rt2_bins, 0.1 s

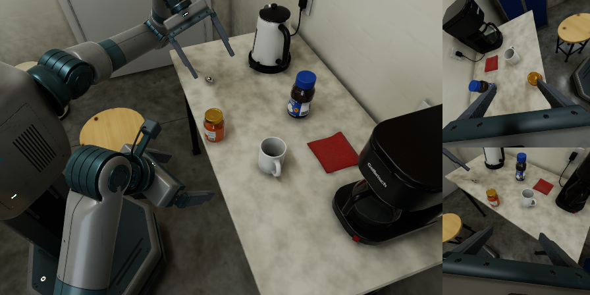R 506 136 244, 10 58 -81, 96 -28 -8, 128. L 381 501 259, 59 -14 -79, -61 -71 -34, 114. Camera 750 -141 814, -29 53 -79, 89 45 -3

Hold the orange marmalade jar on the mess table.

0 118 141 118 129 128 129 0 124 123 123 142 128 103 38
